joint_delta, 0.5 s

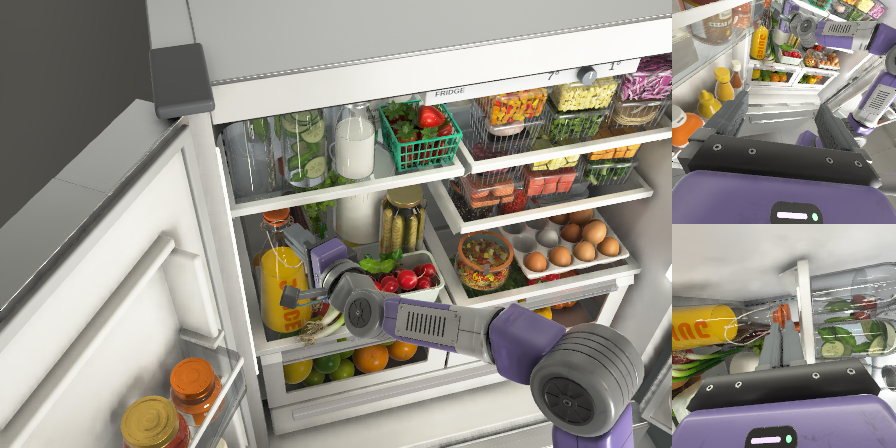R joints -23 15 -36 103 33 -28 51, 616 -383 291, 90 -42 -14, 12 -6 99, 7. L joints -39 -21 -25 108 29 63 125, 327 99 377, 30 -85 -43, -89 -41 20, 94. Torso joints 373. Camera 170 217 1073, 37 -60 -71, -86 -51 -1

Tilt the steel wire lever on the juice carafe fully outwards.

R454391513666502398459574 L500501499500500500500500
